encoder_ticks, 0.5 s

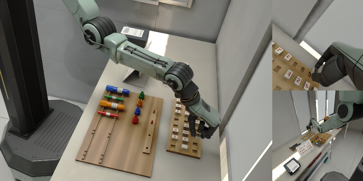R joints 17 46 50 13 -61 -31, 834 -184 68, 2 -10 -99, 99 15 0, 4, tips 20 40 148, 21 74 150, 8 53 80, -13 49 72. Torso joints 638. Base. Camera 767 -869 805, -20 72 -67, 93 36 11
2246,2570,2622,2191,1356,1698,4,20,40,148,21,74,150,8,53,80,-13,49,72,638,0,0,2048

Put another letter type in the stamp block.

2199,2483,2818,2320,1174,1483,0,21,52,145,23,62,146,8,53,77,-13,50,69,638,0,0,2048
